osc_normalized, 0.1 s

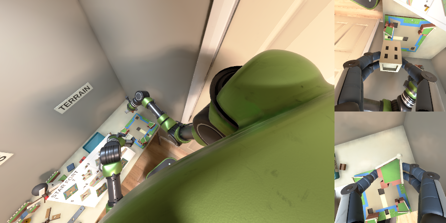R 638 -109 1017, 49 7 -87, 15 -99 1, 45, tips 0 -32 145, 12 30 146, -12 30 146. L 397 24 1096, 15 -45 -88, 94 34 -1, 35, tips 0 26 145, 12 -26 146, -12 -26 146. Base. Camera 85 -41 1809, 38 -31 -87, -62 -78 0

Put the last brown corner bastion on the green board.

[-0.002, 0.002, -0.143, -0.004, 0.007, 0.000, 0.53, 0.000, 0.000, 0.000, 0.000, 0.000, 0.000, 0.000, 0.000, 0.000, 0.000, 0.000, 0.000, 0.000, 0.000, 0.000, 0.68, 0.000, 0.000, 0.000, 0.000, 0.000, 0.000, 0.000, 0.000, 0.000, 0.000, 0.000, 0.000]
